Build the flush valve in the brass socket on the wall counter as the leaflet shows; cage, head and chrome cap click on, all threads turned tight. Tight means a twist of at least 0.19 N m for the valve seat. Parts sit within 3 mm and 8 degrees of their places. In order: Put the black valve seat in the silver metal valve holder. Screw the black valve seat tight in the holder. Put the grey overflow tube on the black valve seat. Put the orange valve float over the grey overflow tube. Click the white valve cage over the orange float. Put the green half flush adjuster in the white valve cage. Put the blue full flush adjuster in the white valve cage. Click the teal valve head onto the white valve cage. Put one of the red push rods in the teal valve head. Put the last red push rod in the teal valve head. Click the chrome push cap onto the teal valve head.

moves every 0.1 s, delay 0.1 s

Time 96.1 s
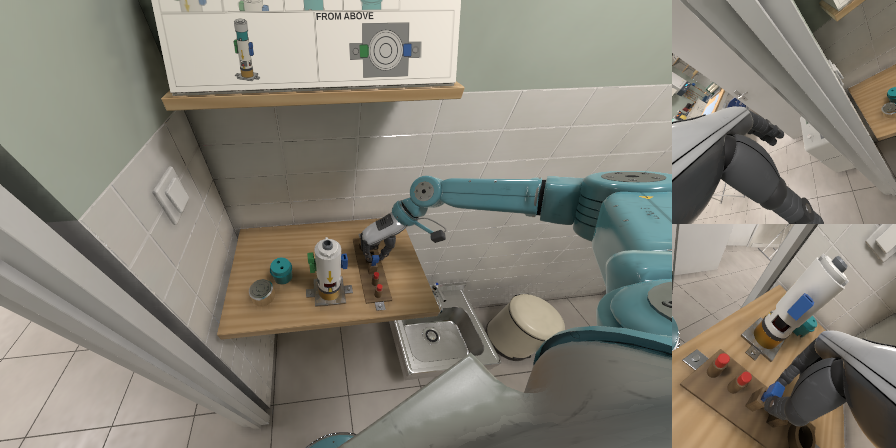C546 R526633346500600500400500491005t516531624i516558626m507544567e600560309 L408526241500600500547500412096t515512623i521394624m504394625e375521182 E472545

R496474498500510499500t501515495m500500497
R493478497500515499500
R491481495500518500500
R491482495500519501500t501516495m500501499
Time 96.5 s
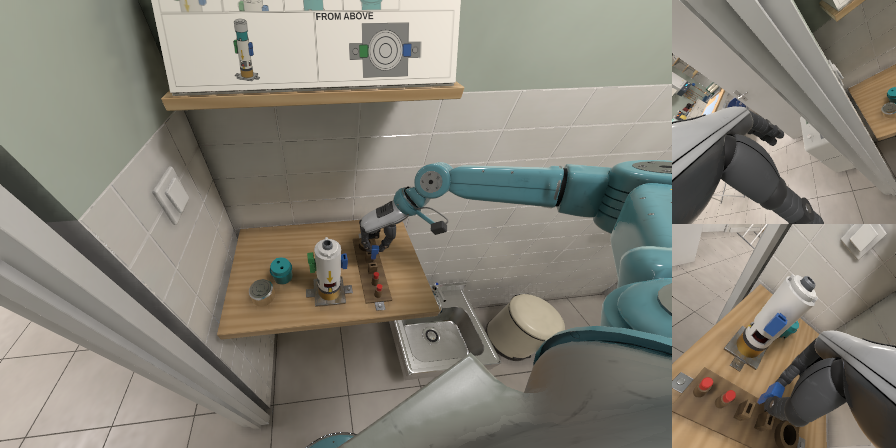C546 R524623345502600500400502508005t515530624i516558626m507544564e604555307 L408526241500600500547500412096t515512623i521394624m504394625e375521182 E472545

R492482496500520501500
R492482496499520501500
R492483495499519500500
R492483496500519500500
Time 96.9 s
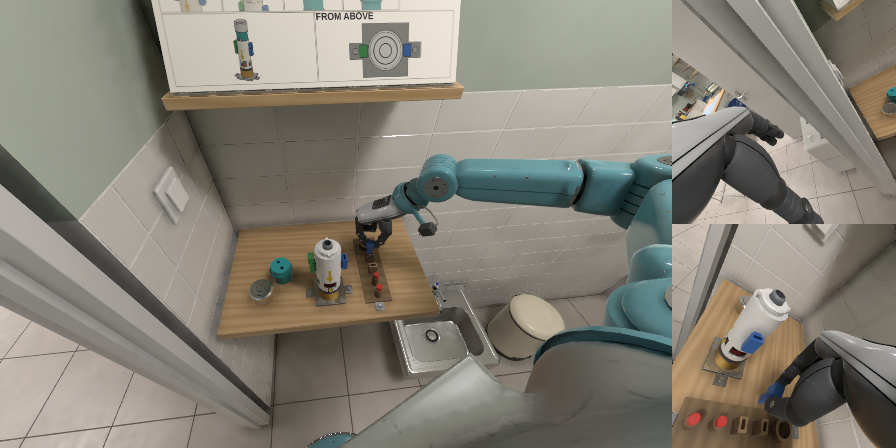C546 R520615343501600499407501536006t515530624i516558626m507545563e606552305 L408526241500600500547500412096t515512623i521394624m504394625e375521182 E472545

R492483496500520500500
R493484496500520500500
R492484496500519500500
R492485495500519500500
